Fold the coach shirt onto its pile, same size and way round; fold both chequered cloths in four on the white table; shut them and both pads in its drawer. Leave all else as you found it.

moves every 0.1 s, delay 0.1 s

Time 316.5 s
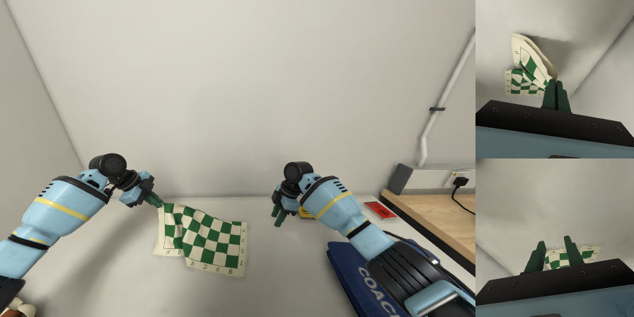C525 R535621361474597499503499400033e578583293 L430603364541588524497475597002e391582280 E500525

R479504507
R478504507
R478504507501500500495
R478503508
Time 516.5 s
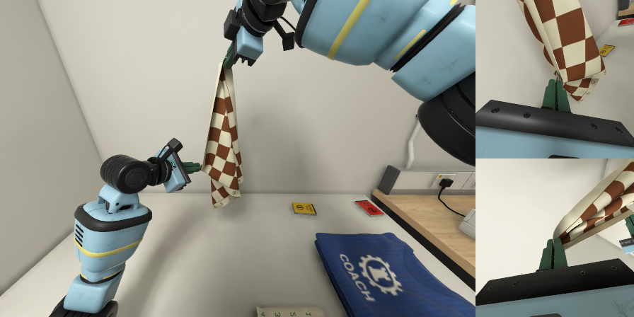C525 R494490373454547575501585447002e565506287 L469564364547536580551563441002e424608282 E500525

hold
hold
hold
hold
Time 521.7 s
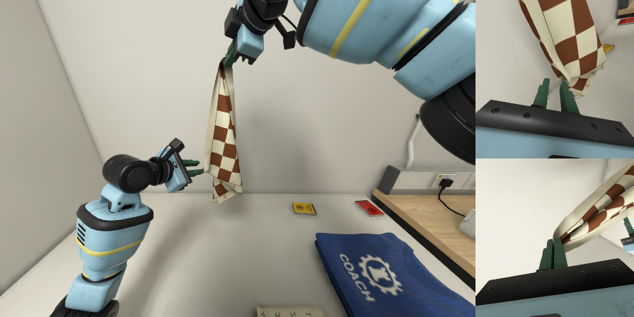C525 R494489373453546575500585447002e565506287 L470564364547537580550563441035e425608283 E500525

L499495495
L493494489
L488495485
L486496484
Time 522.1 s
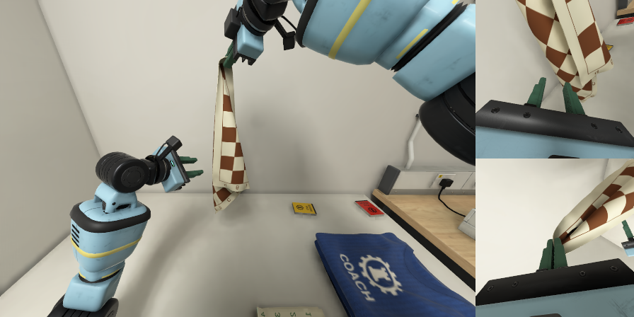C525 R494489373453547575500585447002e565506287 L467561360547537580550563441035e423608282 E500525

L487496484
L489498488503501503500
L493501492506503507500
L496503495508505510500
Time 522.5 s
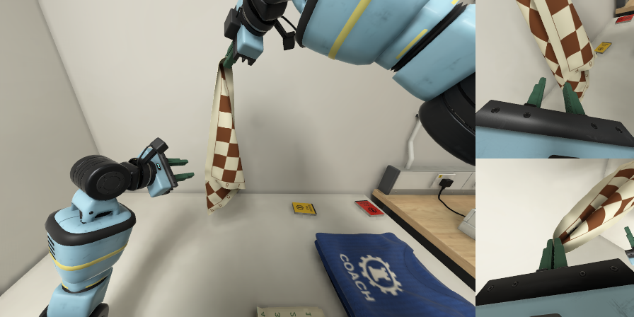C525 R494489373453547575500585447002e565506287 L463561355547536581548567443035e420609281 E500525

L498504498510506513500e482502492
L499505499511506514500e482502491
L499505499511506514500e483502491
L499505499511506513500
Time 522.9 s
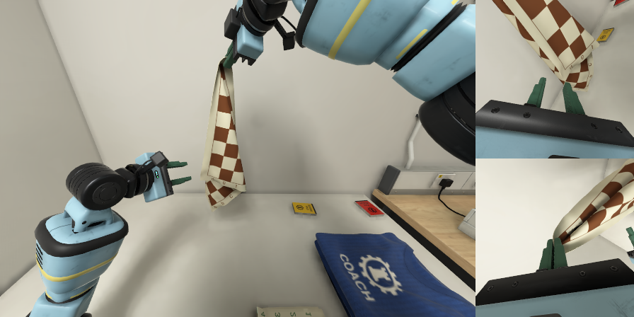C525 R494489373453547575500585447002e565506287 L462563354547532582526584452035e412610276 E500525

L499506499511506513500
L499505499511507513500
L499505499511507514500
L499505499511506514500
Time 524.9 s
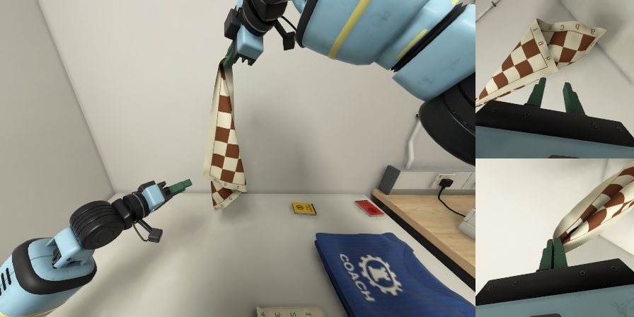C525 R494489373453547575500585447002e565506287 L461573352557512581435567536035e384606259 E500525

L500504499513503512500
L500503499514503512500
L501504499514503512500
L501504499514503513500
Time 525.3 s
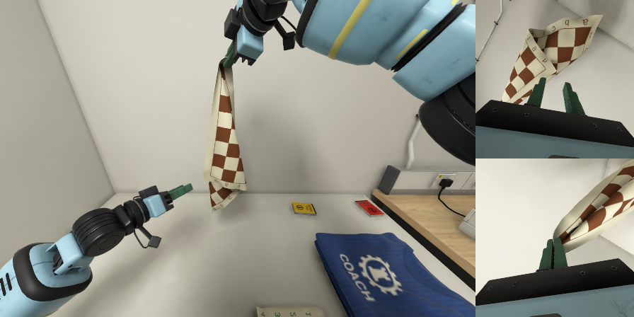C525 R494489373453547575500585447002e565506287 L461575352559505580426542552035e380603256 E500525

L501504499513503513500
L500503499513503512500
L500504499513503512500
L501504499512503511500
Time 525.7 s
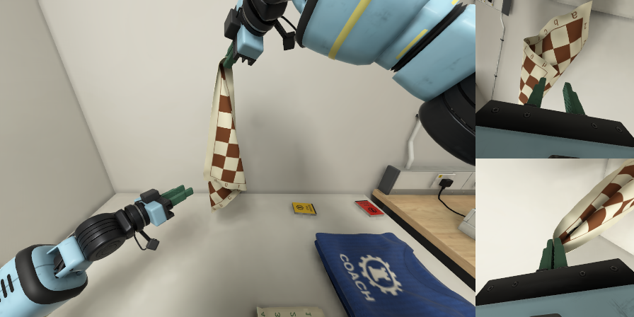C525 R494489373453547575500585447002e565506287 L462576351562501579423520560035e377601255 E500525

L501503499510502509500
L501502499508502506500
L500502500505501504500
L500500500503500503500
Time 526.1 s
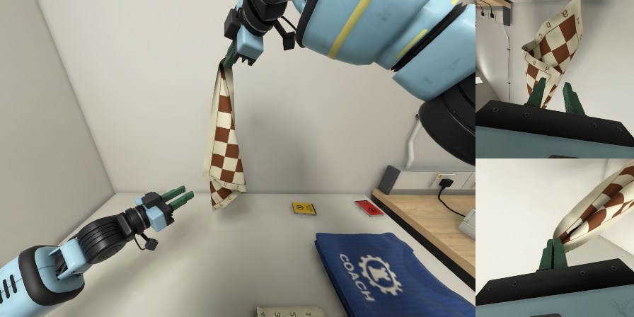C525 R494489373453547575500585447002e565506287 L462577351564497577423501564035e375597254 E500525

hold
hold
hold
hold
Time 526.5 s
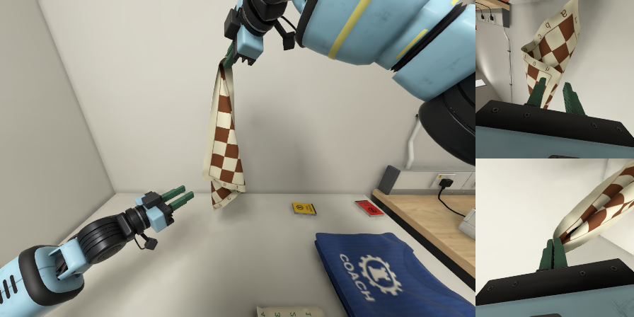C525 R494489373453547575500585447002e565506287 L462577351564498577423499564035e375597254 E500525

hold
hold
hold
hold
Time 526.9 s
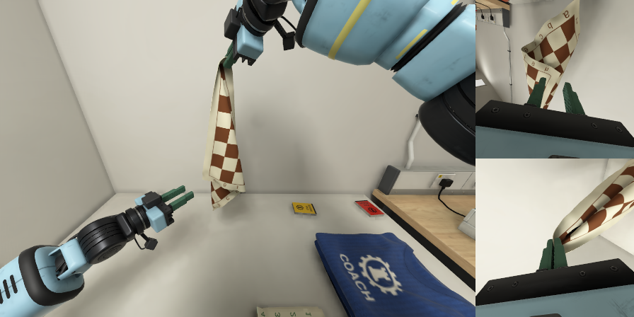C525 R494489373453547575500585447002e565506287 L462577351564498577423499564035e375597254 E500525

hold
hold
L500501500500501500500
L500501502500503499500
L499501504501505498500
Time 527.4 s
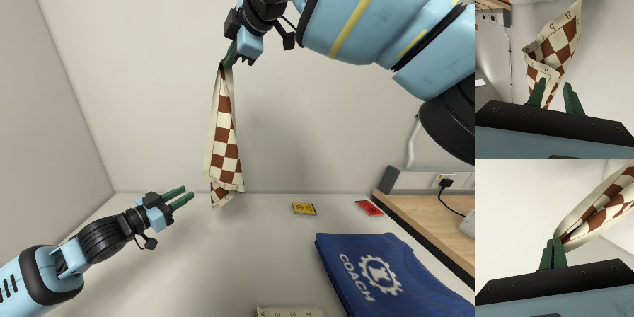C525 R494489373453547575500585447002e565506287 L462578351565498576424499565035e374597254 E500525

L499500505501508498500
L499501506502510497497
L498501507502511496500
L496502507502511496500e494459516
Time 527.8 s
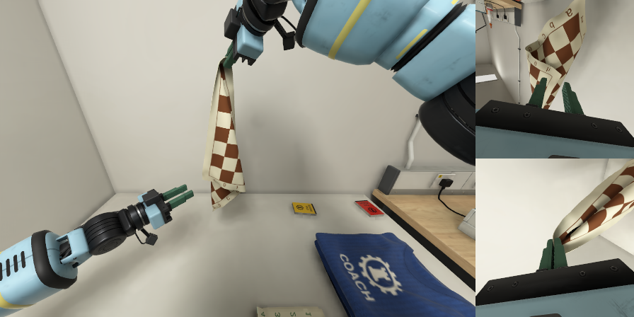C525 R494489373453547575500585447002e565506287 L462578353574493567433500574032e370586258 E500525

L495501507502511496500
L497504507502513496500
L497503509502515496500
L498503509503517496500
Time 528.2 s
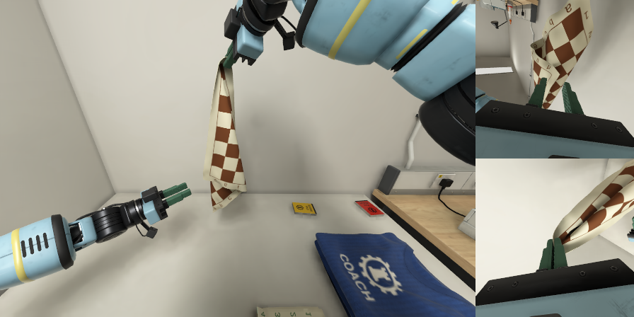C525 R494489373453547575500585447002e565506287 L461579357584486553447501585032e369572265 E500525

L498503509503518495500
L502501510502518494500
L508498510502517494500
L512497509502515494500
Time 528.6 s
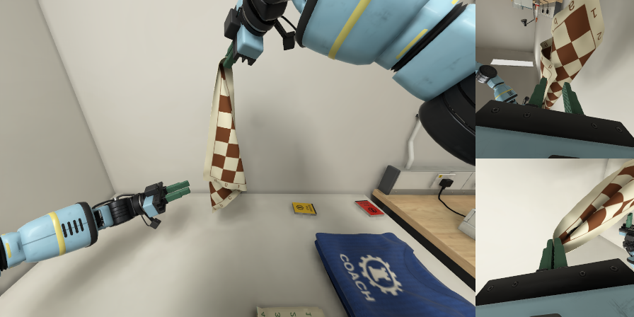C525 R494489373453547575500585447002e565506287 L461579361593477529471501596032e377570275 E500525

L511497507501513495500
L508497506501510496500
L505497504501507497500
L503499502
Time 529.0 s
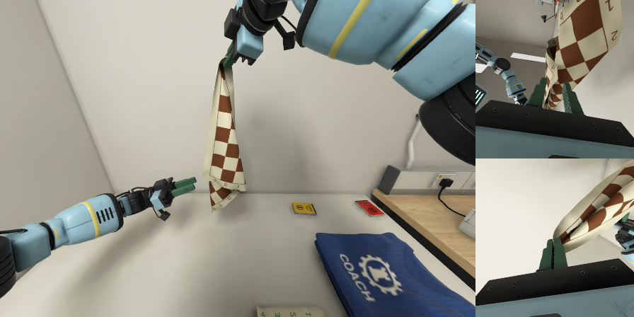C525 R494489373453547575500585447002e565506287 L465578364595471511488500599032e390572286 E500525

hold
L500500500500500500500
hold
hold
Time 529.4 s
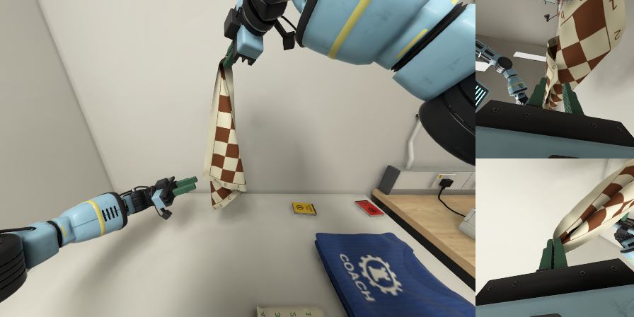C525 R494489373453547575500585447002e565506287 L465578364595470509490500600032e392573287 E500525

hold
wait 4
L502499500
L504499501
L507498501
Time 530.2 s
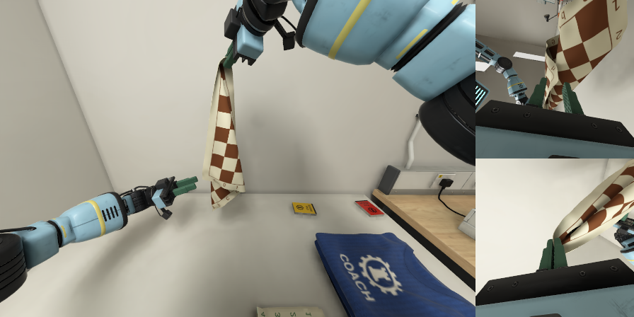C525 R494489373453547575500585447002e565506287 L466578364595470510490500600032e393573288 E500525

L508498501
L510497501
L511497502
L512497502
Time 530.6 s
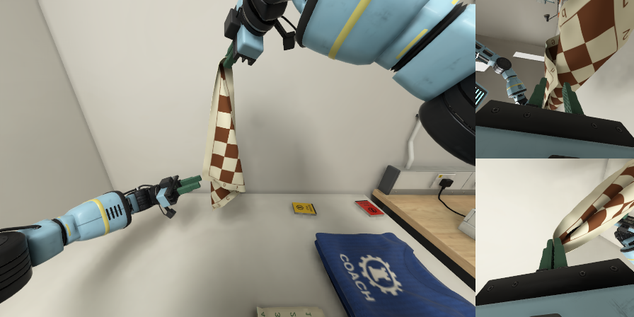C525 R494489373453547575500585447002e565506287 L470577365595470510490500600032e394572288 E500525

L513497502
L512497502
L509497502
L506498501
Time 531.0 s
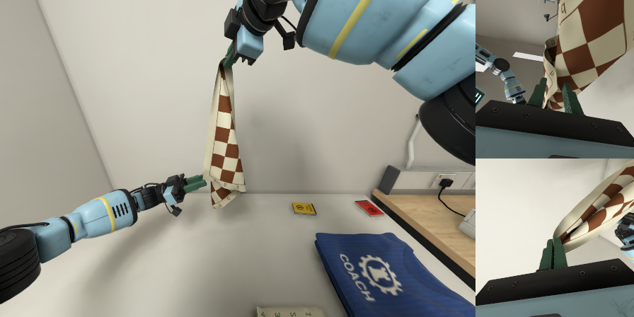C525 R494489373453547575500585447002e565506287 L475575366595470509490500600032e396572290 E500525

L504499501
L503499500
hold
L500500500
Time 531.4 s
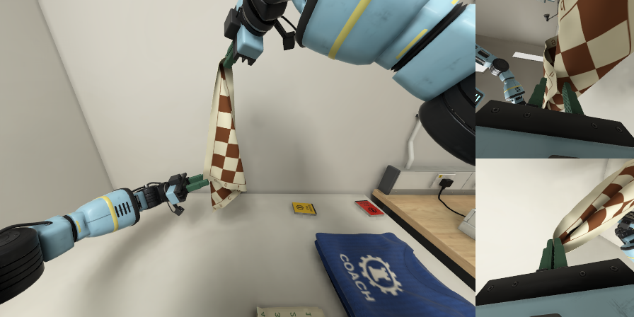C525 R494489373453547575500585447002e565506287 L476575366595470510490500600032e397572290 E500525

hold
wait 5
L500500500500500500468
hold
hold
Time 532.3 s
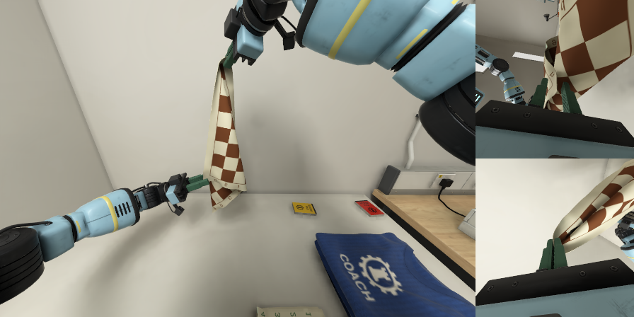C525 R494489373453547575500585447002e565506287 L476575366595470510490500600021e397572290 E500525

hold
hold
hold
hold
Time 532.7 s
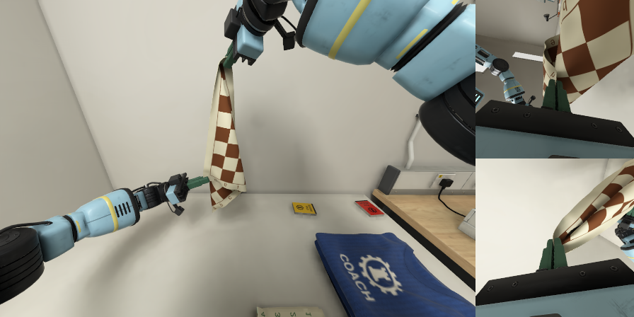C525 R494489373453547575500585447002e565506287 L476575366595470510490500600002e397572290 E500525

hold
hold
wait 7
R500501500 L498500499500497501500
R501502499 L496499497500495502500
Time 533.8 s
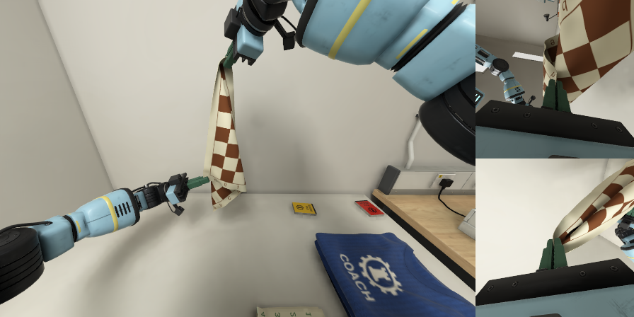C525 R494489373453547575500585447002e565506287 L476575366595470510490500599002e396572290 E500525

R502504499499500500500 L494498494500492502500e478494488
R502505499 L492498493499490503500
R503506498 L490498491499487503500
R503506498e510500499 L488497490499485504500
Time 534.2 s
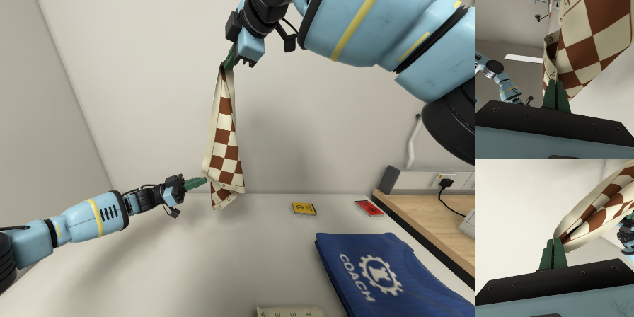C525 R494491373453547575500584446002e567506287 L474574364594473520479501598002e388570285 E500525

R504506498e510500499 L488497489499485505500
R504506498e509501500 L488497489499485505500
R504508498 L487497490498485504500
R503508499499499500500 L487497491497485504500
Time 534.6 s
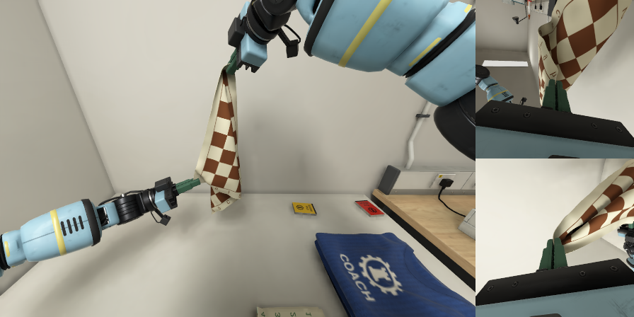C525 R496493372453547575500585447002e571507287 L469573359589480541458500591002e376570274 E500525

R503508499 L487497492497485505500
R503507498 L488497493496485505500
R503507498500499501500 L488497493496486505500
R503507498 L489498493496488505500
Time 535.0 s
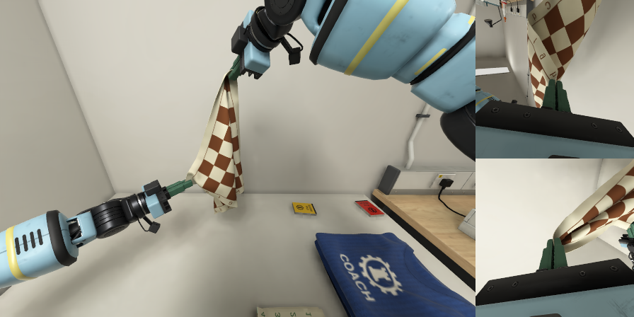C525 R497497371452548574500584446002e576509288 L463572355577489563437501577002e369577261 E500525

R503507499499500500500 L488498493496487505500
R503507499499500500500 L487497493496486505500
R504509499 L484494497498489508500
R505511499499499500500 L484489503500494512500
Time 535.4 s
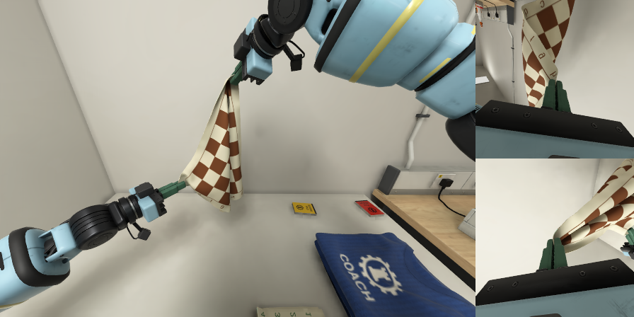C525 R498500371452548573500584445002e578510288 L458571352566498575425500566002e369587255 E500525

R506512500 L484487506501499514500
R506513501499499500500 L484488507501501515500
R506513500499500501500 L483487508501501516500
R506512499498500501500 L483486507501501516500
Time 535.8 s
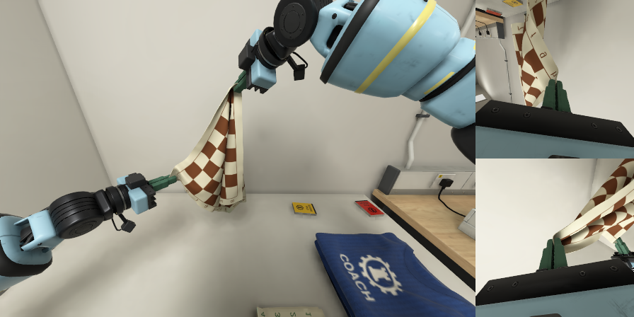C525 R501505371451549572500583444002e582513289 L451566354562510578424485563002e365575255 E500525

R506513500e510504499 L483487507501501516500
R506513500499499500500 L484487507502501516500
R505513500499499500500 L484487507502502517500e499481503
R506513500 L483487507501501517500e500483504
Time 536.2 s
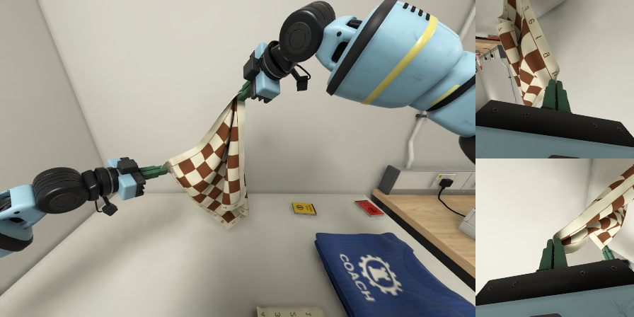C525 R503510371450550571500582443002e586515289 L444561357560523577431466564002e363564256 E500525

R506513500498500500500 L483486507501501516500e502487505
R506512499 L484486507501502516500e503489506
R506513500498499500500 L485486508502504515500
R505517501498499500500 L487485509503506514500
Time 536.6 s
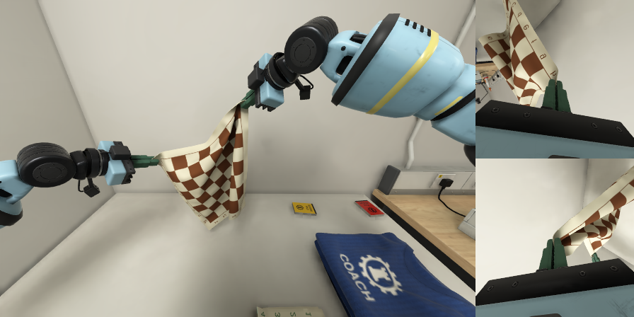C525 R506515370450551570500581441002e590517289 L437555360555535576443449564002e364558258 E500525

R505516500498499501500 L489481510504507514500
R505516500 L489481509504508514500
R504516500498499500500 L489481509504509514500
R504515500498499500500 L488481509504508513500
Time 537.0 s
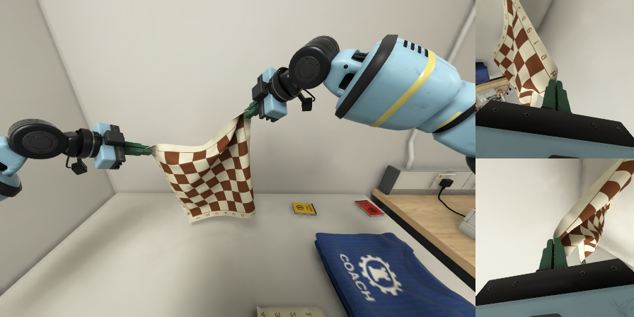C525 R508523371449552568500579439002e594522290 L432547364554544572464435567002e367554264 E500525

R504516500498499501500 L488482509504508513500
R505516500498499501500 L488482509504508513500
R505515499e507505499 L490483509503508513500
R504512499498500500500e506503498 L492486507502507511500
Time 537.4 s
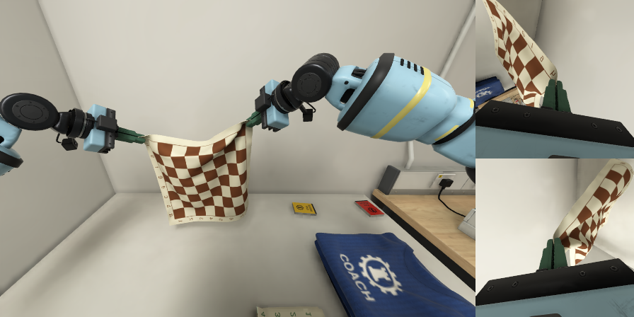C525 R510530371447554566500577437002e596525291 L427540368554549568483427566002e370551268 E500525

R503509500e504503499 L493489505502505508500
R502508500e503504500 L494492504502503506500
R501504500e502502500 L496495503502502504500
Re501499499 L499498501
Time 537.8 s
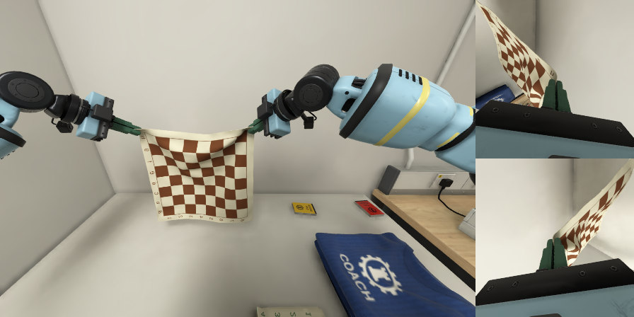C525 R511534370447555565500576436002e598527290 L424534370553554565499423564002e374546272 E500525

hold
hold
hold
hold
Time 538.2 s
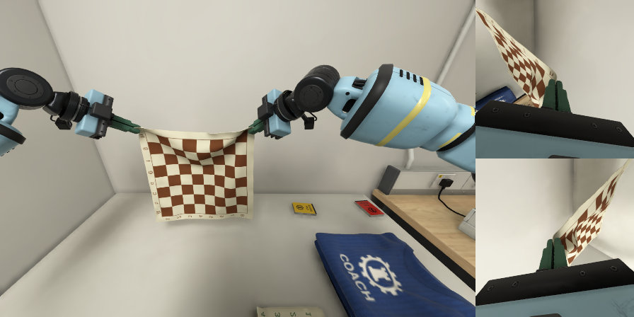C525 R511534370447555565500576436002e598526290 L424534371553554565500423564002e374546273 E500525

hold
hold
hold
hold
